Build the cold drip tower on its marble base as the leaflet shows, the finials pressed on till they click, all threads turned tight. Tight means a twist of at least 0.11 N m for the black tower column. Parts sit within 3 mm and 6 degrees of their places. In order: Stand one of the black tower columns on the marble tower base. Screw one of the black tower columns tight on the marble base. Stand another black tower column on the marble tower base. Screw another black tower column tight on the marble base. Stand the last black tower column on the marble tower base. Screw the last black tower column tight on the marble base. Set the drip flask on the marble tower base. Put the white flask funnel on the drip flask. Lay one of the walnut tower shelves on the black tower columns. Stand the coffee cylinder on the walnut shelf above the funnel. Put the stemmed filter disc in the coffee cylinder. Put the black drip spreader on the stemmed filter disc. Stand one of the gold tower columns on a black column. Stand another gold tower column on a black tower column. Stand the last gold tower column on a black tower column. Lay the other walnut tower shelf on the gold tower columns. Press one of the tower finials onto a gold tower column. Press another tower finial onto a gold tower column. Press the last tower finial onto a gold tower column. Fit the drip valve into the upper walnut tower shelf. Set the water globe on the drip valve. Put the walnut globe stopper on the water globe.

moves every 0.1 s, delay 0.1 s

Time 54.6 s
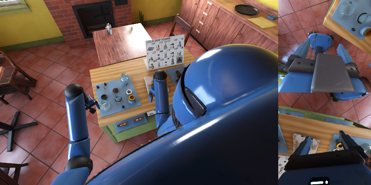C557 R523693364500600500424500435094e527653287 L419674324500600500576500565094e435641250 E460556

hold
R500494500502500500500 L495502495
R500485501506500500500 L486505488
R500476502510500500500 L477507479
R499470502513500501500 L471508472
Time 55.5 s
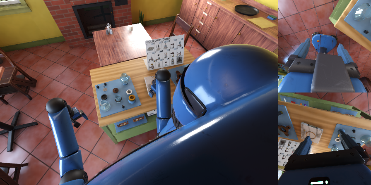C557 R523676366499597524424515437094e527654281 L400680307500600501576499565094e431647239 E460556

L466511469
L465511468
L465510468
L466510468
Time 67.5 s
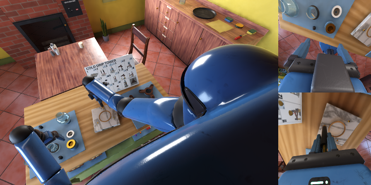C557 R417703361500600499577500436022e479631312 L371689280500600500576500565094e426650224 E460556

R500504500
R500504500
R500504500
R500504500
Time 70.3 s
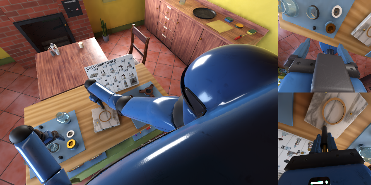C557 R418710361499600500445499417022e478629313 L371689280500600500576500565094e426650224 E460556

R501499500498553499500
R501499501498553500500
R501499501499553500500
R501499501499553500500
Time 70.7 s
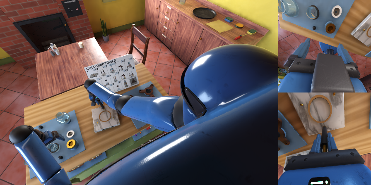C557 R417710361500600499400500492022e478629314 L371689280500600500576500565094e426650224 E460556

R501499501499553500500
R501499501499553500500
R501499501499553500500
R501498501499553500500
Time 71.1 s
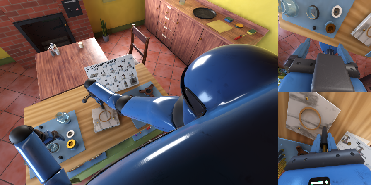C557 R417710361499600499426500567022e478629314 L371689280500600500576500565094e426650224 E460556

R501498501499553500500
R501498501499553500500
R501498501499553500500
R501498501498553500500
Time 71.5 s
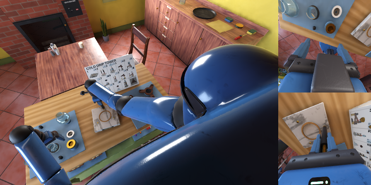C557 R418710361499600500498500600022e478629313 L371689280500600500576500565094e426650224 E460556

R501498501498549500500
R501498501499530500500
R501498501499511500500
hold
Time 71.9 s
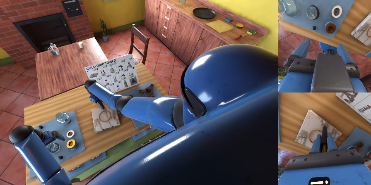C557 R418710361499600500544501590022e478629313 L371689280500600500576500565094e426650224 E460556

hold
R501499500500500500500
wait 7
R500499500500500500511
hold
hold
hold
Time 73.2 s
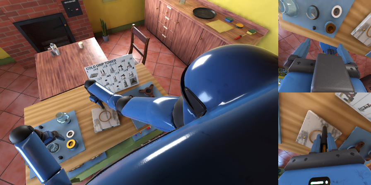C557 R417710361499600500544500590023e478629313 L371689280500600500576500565094e426650224 E460556

hold
R501500499499485500500
R501500500499463500500
R501499501500450500500
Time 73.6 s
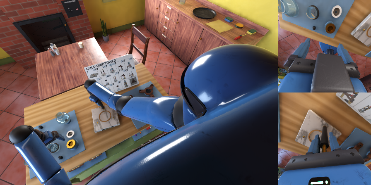C557 R417710361499600499535501594033e478629313 L371689280500600500576500565094e426650224 E460556

R501499500500446500500
R500500500500446500500
R500500500501446500500
R500499500501446500500
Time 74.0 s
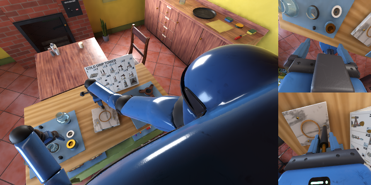C557 R418710361500600499458501591033e478628314 L371689280500600500576500565094e426650224 E460556

R500499500500446500500
R500500500500446500500
R500500500501447500500
R500499500501446500500
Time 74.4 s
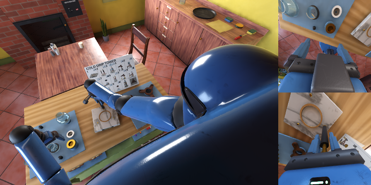C557 R418710361500600500404500529033e478629314 L371689280500600500576500565094e426650224 E460556

R500499500500446500500
R501500500500447500500
R501500500501446500500
R500500499501446500500
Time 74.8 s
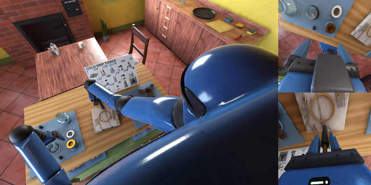C557 R417710361500600501414500449033e478629313 L371689280500600500576500565094e426650224 E460556

R499500499500446500500
R500500500500446500500
R500499501501446500500
R500499500501446500500
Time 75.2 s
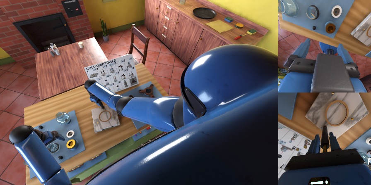C557 R417710361499600501480501402033e479630313 L371689280500600500576500565094e426650224 E460556

R500500499500446500500
R500500499500447500500
R500499500501447500500
R500499500501446500500
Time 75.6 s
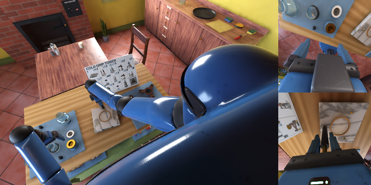C557 R417710361498600500559501419033e479630313 L371689280500600500576500565094e426650224 E460556

R500500500501446500500
R500500500500446500500
R501500500500446500500
R501499500501446501500
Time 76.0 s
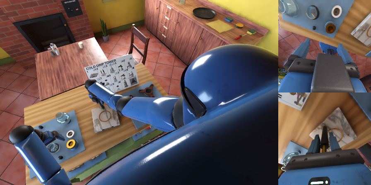C557 R417710361498600499600502500033e478629314 L371689280500600500576500565094e426650224 E460556

R501500499501446500500
R500500499500461500500
R499499500500483500500
hold
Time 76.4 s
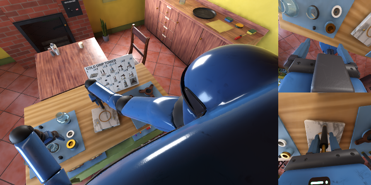C557 R417710361499600499579502562033e478629314 L371689280500600500576500565094e426650224 E460556

hold
R501500500500500500468
hold
hold
hold
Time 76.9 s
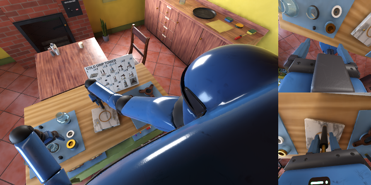C557 R418710361499600499578502563033e478629314 L371689280500600500576500565094e426650224 E460556

hold
hold
hold
R501500500499515501500
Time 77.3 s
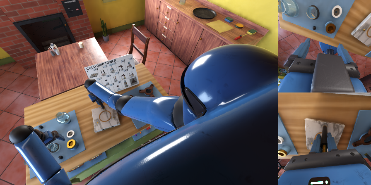C557 R418710361499600499578501563022e478629314 L372689280500600500576500565094e426650224 E460556

R501500500499537501500
R501500500499550500500
R501500500499554500500
R501500500499555500500
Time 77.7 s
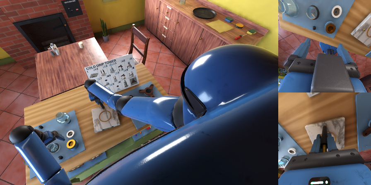C557 R417710361499600500598501521022e478629313 L371689280500600500576500565094e426650224 E460556

R501500500499555500500
R501500500499554501500
R501500500499554501500
R501499501499554500500
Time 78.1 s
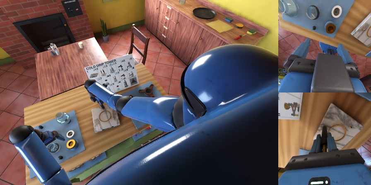C557 R418710361499600500574500433022e479629313 L371689280500600500576500565094e426650224 E460556

R500499501499554500500
R500499501499554500500
R500499501499554500500
R501499501499554500500
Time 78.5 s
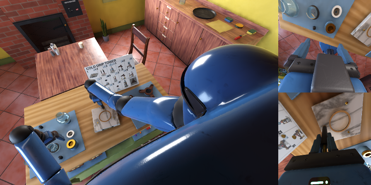C557 R417710361499600500510500400022e478629313 L371689280500600500576500565094e426650224 E460556

R501499501499554500500
R500499501498553500500
R500499501498554500500
R501499501499554500500
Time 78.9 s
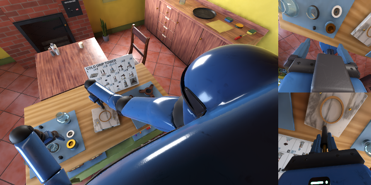C557 R417710361500600500426500433022e478629314 L371689280500600500576500565094e426650224 E460556

R501499501499554500500
R501499501498554500500
R501499501498554500500
R501499501499554500500
